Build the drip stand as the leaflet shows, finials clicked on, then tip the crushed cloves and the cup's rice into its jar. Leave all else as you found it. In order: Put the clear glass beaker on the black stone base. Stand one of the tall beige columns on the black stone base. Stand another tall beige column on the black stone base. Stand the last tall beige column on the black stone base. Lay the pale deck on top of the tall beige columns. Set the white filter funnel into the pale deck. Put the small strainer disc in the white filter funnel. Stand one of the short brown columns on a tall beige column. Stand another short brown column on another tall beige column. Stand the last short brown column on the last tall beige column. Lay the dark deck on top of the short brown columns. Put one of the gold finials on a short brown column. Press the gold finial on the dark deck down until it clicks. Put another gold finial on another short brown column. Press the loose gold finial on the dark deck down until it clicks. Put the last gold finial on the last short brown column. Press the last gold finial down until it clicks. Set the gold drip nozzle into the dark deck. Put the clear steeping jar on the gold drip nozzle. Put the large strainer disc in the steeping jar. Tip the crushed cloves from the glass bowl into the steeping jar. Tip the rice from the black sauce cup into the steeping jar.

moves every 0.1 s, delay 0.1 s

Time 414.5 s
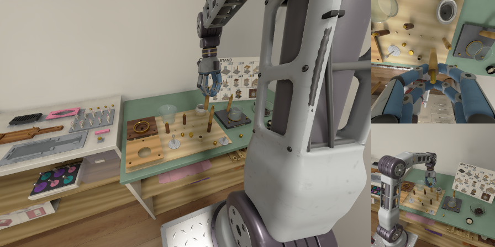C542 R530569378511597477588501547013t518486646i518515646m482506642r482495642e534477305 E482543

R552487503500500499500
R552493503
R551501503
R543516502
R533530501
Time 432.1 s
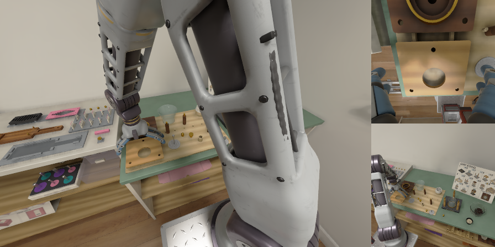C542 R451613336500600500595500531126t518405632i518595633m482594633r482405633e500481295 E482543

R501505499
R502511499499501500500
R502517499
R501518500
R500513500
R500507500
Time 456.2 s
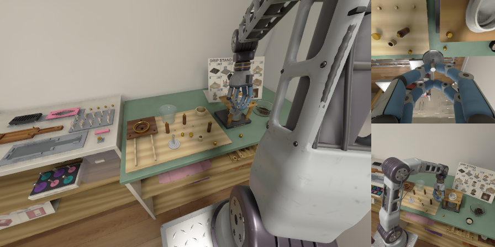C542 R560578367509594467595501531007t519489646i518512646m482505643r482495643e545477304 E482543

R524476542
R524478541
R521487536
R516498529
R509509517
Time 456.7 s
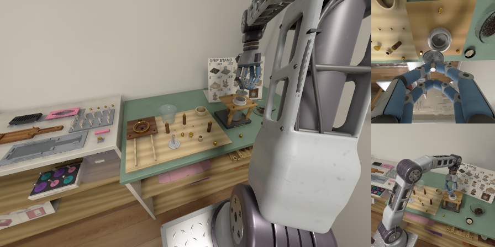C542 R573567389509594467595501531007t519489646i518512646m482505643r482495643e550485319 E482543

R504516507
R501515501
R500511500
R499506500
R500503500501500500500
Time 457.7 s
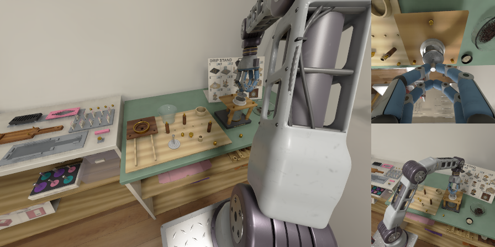C542 R575573394509594468595501531007t519489646i518512646m482505643r482495643e552489324 E482543

R499515501
R500514501
R500513500
R500512500
R500511500
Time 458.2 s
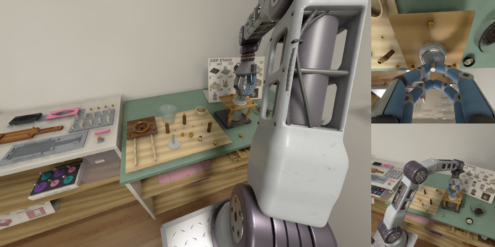C542 R575580394510594468595501531007t518489646i518512646m482505643r482495643e552491326 E482543

R500509500
R500505500
hold
hold
R500500500t500509496i500488495m500492496r500508496
R500499500t500501500i500499500m500499500r500501500
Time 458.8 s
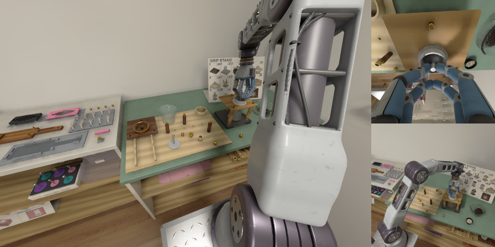C542 R575583394509594468595501531007t518489646i518512646m482505643r482495643e552491327 E482543

Rt500499500i500501500m500501500r500499500
hold
Rt500499499i500500499m500501499r500499499
Ri500500499
Rt500495499i500504499m500505500r500495500
Rt500492500i500508500m500509502r500491502
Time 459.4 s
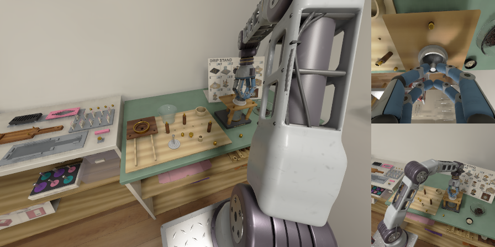C542 R575583394509594468595501531012t518487646i518514646m482508643r482492643e552491327 E482543

Ri500507501m500510503r500490503
R500498500t500498501i500503501
R500492500t500497501i500503501m500508502r500492502
R496485499t500495500i500505500m500509501r500491501
R487477497
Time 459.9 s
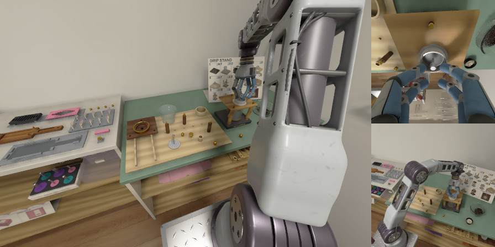C542 R575582394509594468595501531025t518480647i518521647m482518646r482482646e552491326 E482543

R475478493t500496500
R462489489501500500500
R452503486m500501500
R449508484501500501500
R449509484501500501500
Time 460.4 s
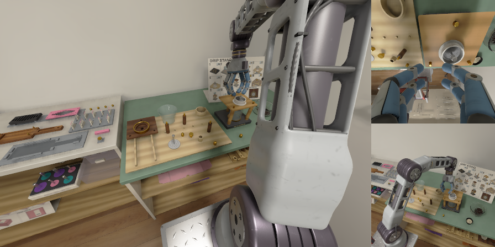C542 R560575389510595469595500531036t518474647i518526647m482526647r482474647e545485320 E482543

R449508485
R448508485501500500500
R449508485501500501500
R449508485501500501500
R449509485501501501500
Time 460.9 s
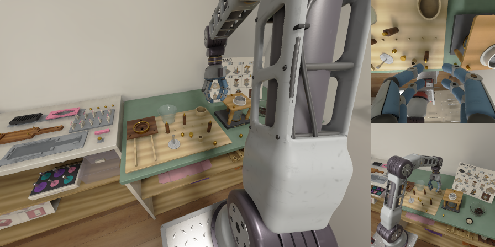C542 R532580381510595471595500531036t518474647i518526647m482526647r482474647e535482314 E482543

R448509485
R449509485501500501500
R449508485
R449508484501500501500
R449509485501500501500
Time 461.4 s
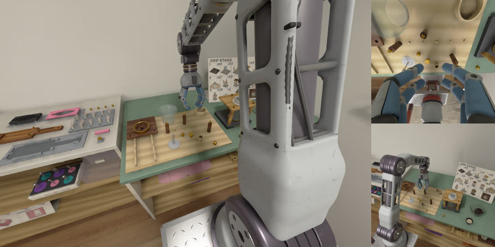C542 R505584373509596472595500531036t518474647i518526647m482526647r482474647e525481310 E482543

R450508485501500501500
R454508486501500501500
R461509489
R471511492
R484514495
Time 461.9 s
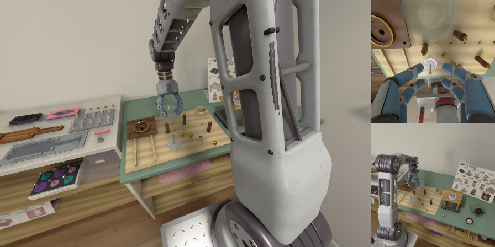C542 R481589365509596474595500531036t518474647i518526647m482526647r482474647e514483309 E482543

R493515498
R498513500
R500508500
R501504500501500500500
R500503500
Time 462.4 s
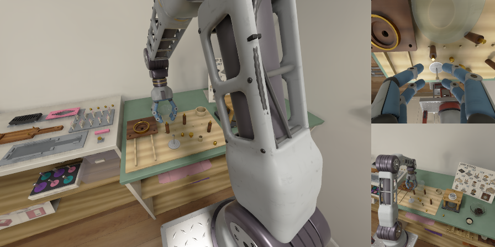C542 R476595364508596474595500531036t518474647i518526647m482526647r482474647e511485311 E482543

R500501500
hold
hold
hold
R500505500
R501511499
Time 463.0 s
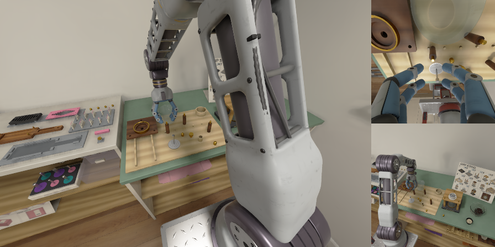C542 R476596364508596475595500531036t518474647i518526647m482526647r482474647e511485311 E482543

R501521499
R500527500500500501500
R500527501
R500522500
R500514500
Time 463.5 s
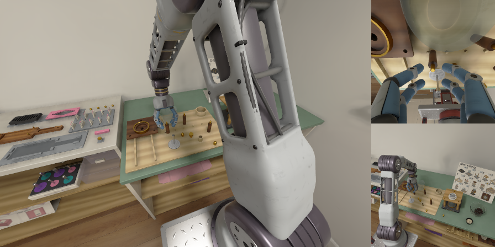C542 R476606364508596474595501531036t518474647i518526647m482526647r482474647e509488316 E482543

R500506500
R500502500
hold
hold
hold
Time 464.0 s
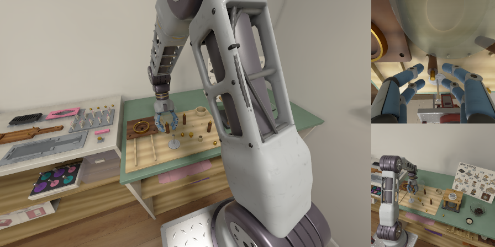C542 R476610364508596474595501531036t518474647i518526647m482526647r482474647e508489317 E482543

Rt500504500i500496500m500496500r500504500
R500501500t500507500i500493500m500492500r500508500
Rt500510500i500490500m500489500r500511500
Rt500511500i500489500m500488500r500512500
Rt500503499i500496499m500496499r500504499
Rt500510496i500486494m500486494r500514494
